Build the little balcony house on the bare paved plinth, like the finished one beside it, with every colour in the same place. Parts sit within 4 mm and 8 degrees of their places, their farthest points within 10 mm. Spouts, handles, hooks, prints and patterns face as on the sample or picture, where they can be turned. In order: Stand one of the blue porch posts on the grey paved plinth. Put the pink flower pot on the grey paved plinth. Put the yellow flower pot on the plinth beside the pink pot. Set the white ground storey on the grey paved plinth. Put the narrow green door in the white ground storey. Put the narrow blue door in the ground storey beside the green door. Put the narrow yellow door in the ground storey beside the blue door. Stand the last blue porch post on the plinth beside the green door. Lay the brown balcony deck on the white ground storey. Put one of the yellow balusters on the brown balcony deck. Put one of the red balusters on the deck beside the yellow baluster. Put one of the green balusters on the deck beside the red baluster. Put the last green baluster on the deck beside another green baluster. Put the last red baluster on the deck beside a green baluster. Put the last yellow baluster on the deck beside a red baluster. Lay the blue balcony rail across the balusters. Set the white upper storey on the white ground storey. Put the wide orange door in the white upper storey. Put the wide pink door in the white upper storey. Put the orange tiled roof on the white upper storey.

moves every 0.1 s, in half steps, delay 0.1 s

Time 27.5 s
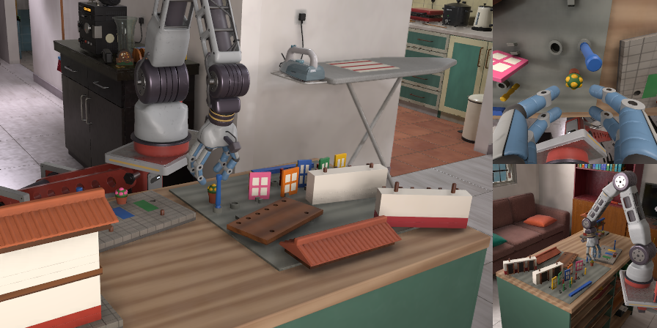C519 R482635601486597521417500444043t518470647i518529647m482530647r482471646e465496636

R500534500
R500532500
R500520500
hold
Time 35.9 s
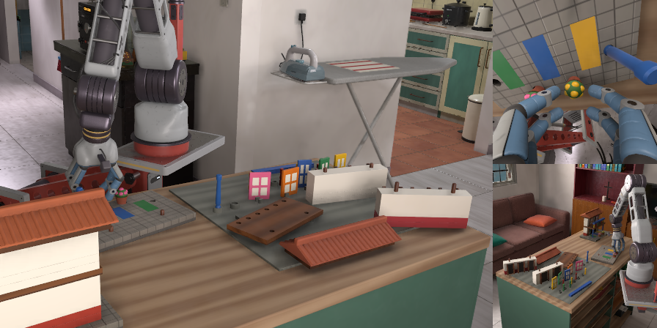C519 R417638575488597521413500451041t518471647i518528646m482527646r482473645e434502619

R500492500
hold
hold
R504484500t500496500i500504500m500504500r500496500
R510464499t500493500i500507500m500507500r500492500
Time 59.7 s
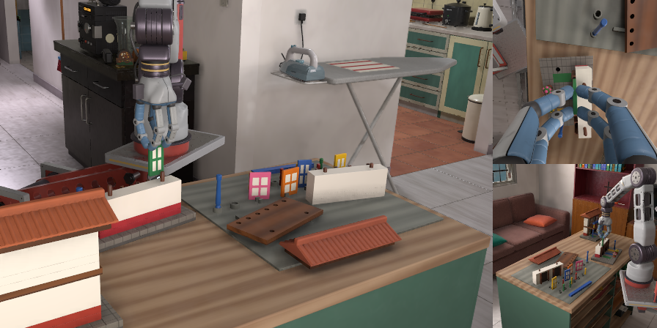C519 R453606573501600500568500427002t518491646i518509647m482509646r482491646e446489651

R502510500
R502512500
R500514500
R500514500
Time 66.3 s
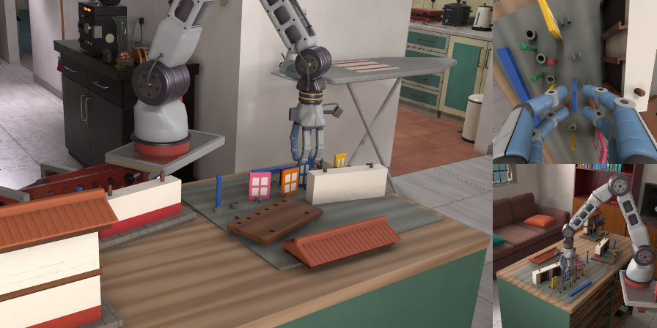C519 R543631629500600500528500404019t518482646i518518646m482518647r482482647e486497656

hold
hold
Rt500501500i500499500m500498500r500502500
Rt500504500i500496500m500494500r500505500
hold
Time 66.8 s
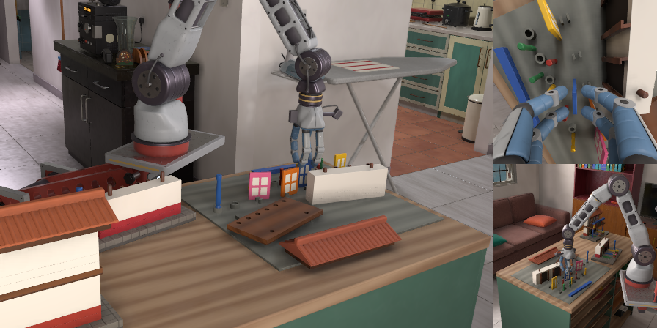C519 R543631629500600500528500404017t518483646i518517646m482516647r482484647e486497656

Rt500504501i500496501m500494500r500505500
Rt500504501i500496501m500494500r500505500
Rt500505500i500495500m500494500r500505500
Rt500506500i500494500m500494500r500505500
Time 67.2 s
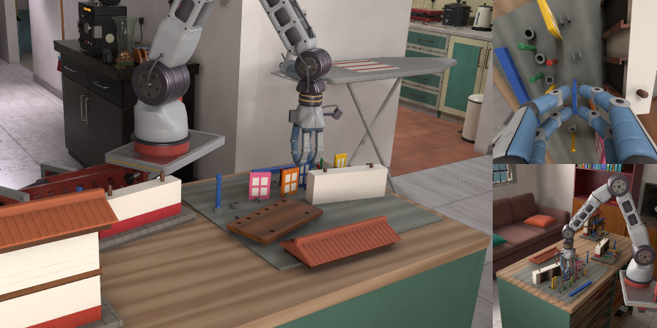C519 R543631629500600500528500404007t518489647i518512647m482510647r482489647e486497656

Rt500506499i500494499m500499499r500500499
Rt500502499i500496498m500495498r500505498
Rt500505497i500491496m500489495r500510496
Rt500508495i500486493m500485493r500515494
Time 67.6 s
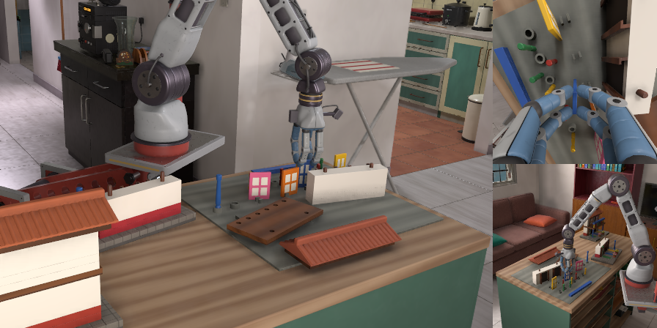C519 R543631629500600500528500404003t518491647i518510647m482508647r482490647e486497656

Rt500510496m500485493
Rt500509496
Rr500514494
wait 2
R498486498
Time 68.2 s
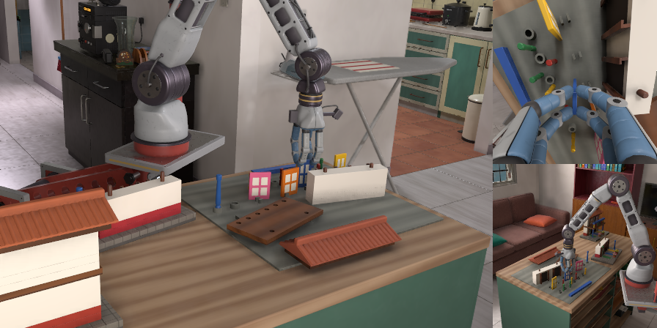C519 R543631629500600500528500404002t518491647i518509646m482508647r482490647e486497656

R496468496
R487446493500498500500
R477434486500496500500
R456428471500494500500
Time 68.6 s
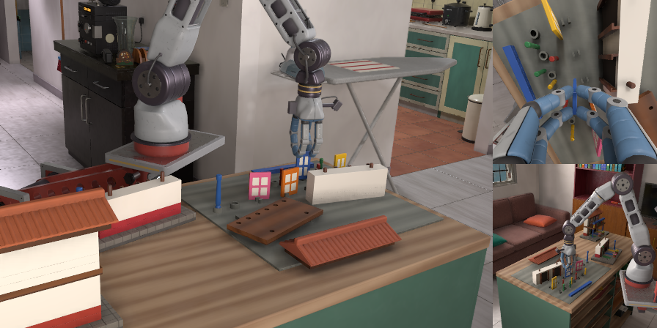C519 R541622627500600500530500404002t518491647i518509646m482508647r482490647e479494658

R439430458500492500500
R422440449500490500500
R416452444500488500500
R411466440500486502500
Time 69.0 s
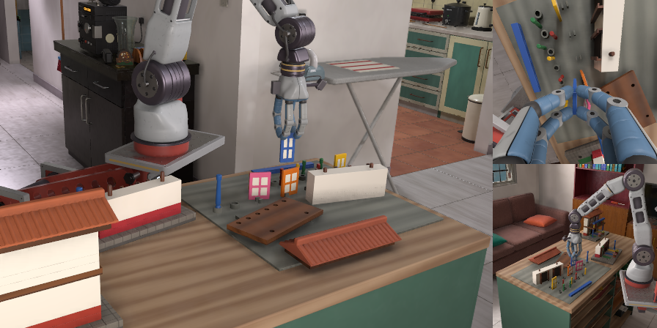C519 R526609617501600501536500407002t518491647i518509646m482508647r482490647e464489661

R407474438500486502500
R407478436498488502500
R407480436498488502500
R409482434498486502500
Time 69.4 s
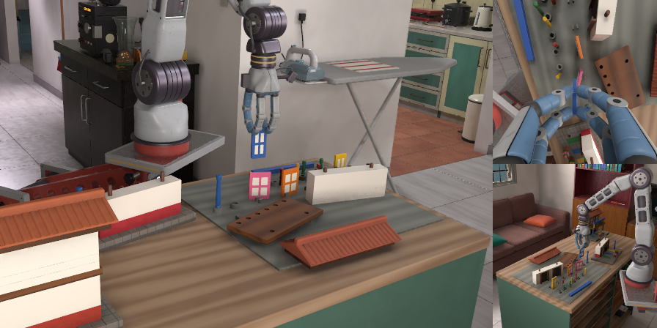C519 R507604605500600501545500411002t518491647i518509646m482508647r482490647e454487663

R409482434500486502500
R407482436500488502500
R405482441498488500500
R405482441498486500500
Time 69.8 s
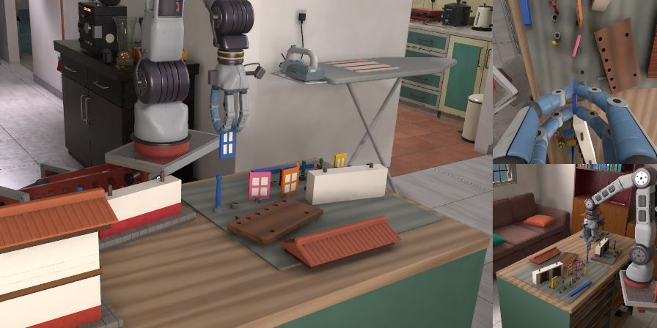C519 R487600592501600501553500415002t518491646i518509646m482508647r482490647e450487663

R405480441498486502500
R405482439500486502500
R405482439500488502500
R405486435500488502500
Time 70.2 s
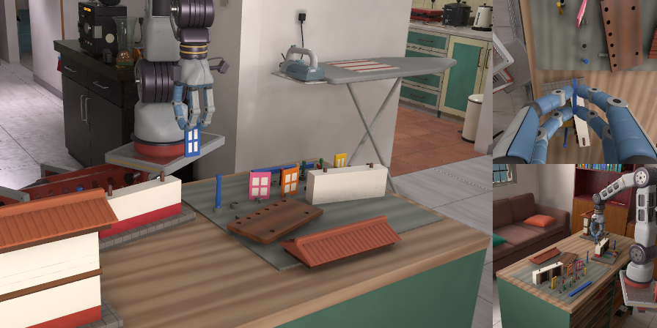C519 R468596579501600501561500421002t518491646i518509646m482508647r482490647e447487659

R405490437498486502500
R407502438498486502500
R414516442498488502500
R430532453500490502500
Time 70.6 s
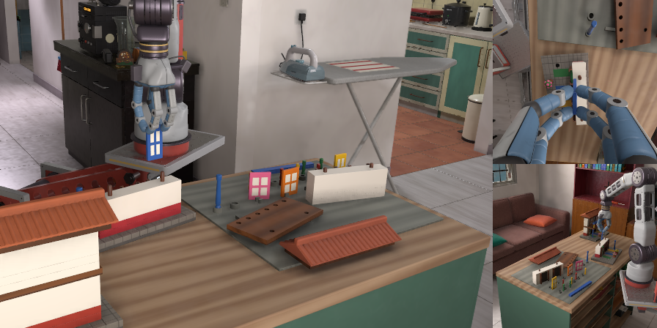C519 R451596568500600501567500426002t518491646i518509646m482508647r482490647e445488653

R449542466
R472544480498496500500
R487538491
R498522498
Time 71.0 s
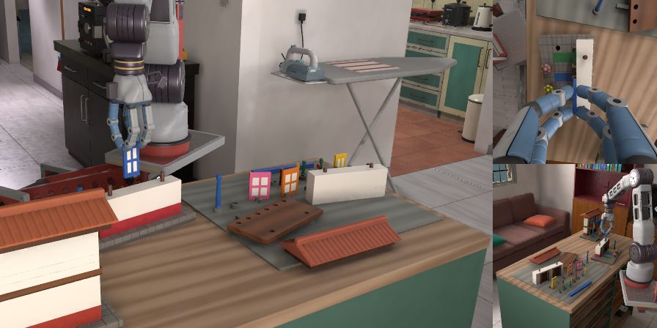C519 R441605562500600500571500429002t518491646i518509646m482508647r482490647e443491642

R500508500500500502500
hold
hold
R500502500
